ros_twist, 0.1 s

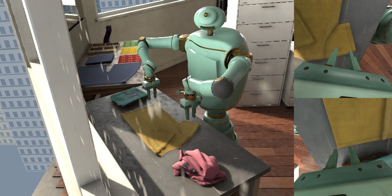R 373 -223 875, -1 1 -100, 100 0 -1, 33. L 315 126 875, 0 1 -100, -100 0 0, 33. Base. Camera 1072 1137 1676, -39 -80 -47, -88 47 -8

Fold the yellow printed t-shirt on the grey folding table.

right_twist: {linear: {x: -0.033, y: 0.009, z: -0.127}, angular: {x: 0.00, y: 0.00, z: 0.00}}
right_gripper: {position: 0.033}
left_twist: {linear: {x: -0.109, y: 0.001, z: -0.127}, angular: {x: 0.00, y: 0.00, z: 0.00}}
left_gripper: {position: 0.033}
cmd_vel: {linear: {x: 0.000, y: 0.000}, angular: {z: 0.00}}
